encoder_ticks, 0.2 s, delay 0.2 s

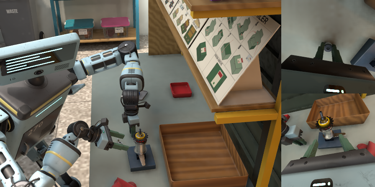R joints 95 25 -65 122 37 -68 -135, 523 39 124, 62 60 -50, 69 -72 -1, 69. L joints 141 48 -118 117 -82 74 108, 458 230 15, 1 0 -100, 69 -72 0, 24. Torso joints 379. Base. Camera 1126 -899 1062, -41 74 -53, 88 47 -1
3132,2338,1308,3433,2466,1271,516,69,3648,2596,708,3375,1111,2884,3272,24,379,0,0,2048

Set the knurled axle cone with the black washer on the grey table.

3132,2338,1308,3432,2468,1272,515,69,3642,2595,706,3374,1105,2881,3274,19,379,0,0,2048
